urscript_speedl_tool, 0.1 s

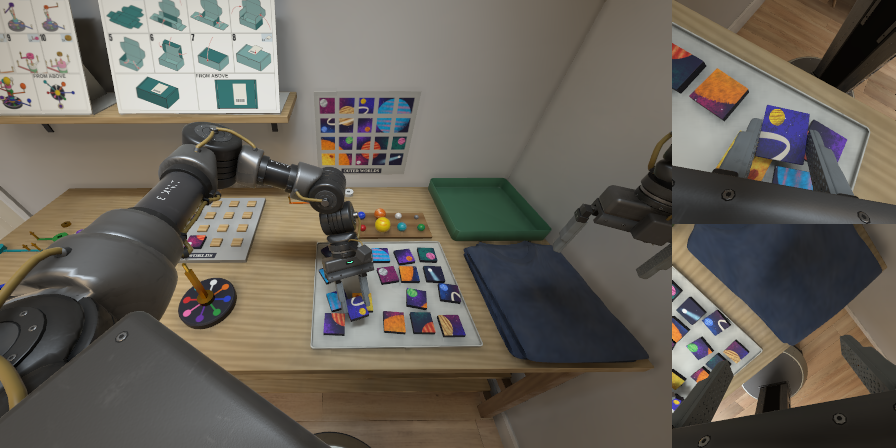R 462 339 279, 0 100 0, 88 0 -48, 110. L 46 547 307, 20 77 -61, -95 0 -31, 45. Base. Head 29 43. Camera 609, 0 68 73, 100 0 0

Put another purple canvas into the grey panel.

speedl(in_tool([0.000, 0.000, 0.000, 0.00, 0.00, 0.00]), a=5) # right
rq_move(0) # right
speedl(in_tool([-0.106, 0.034, -0.131, 0.47, 0.00, -0.53]), a=5) # left
rq_move(157) # left
set_base([0.000, 0.000, 0.00])
set_head([0.00, 0.00])
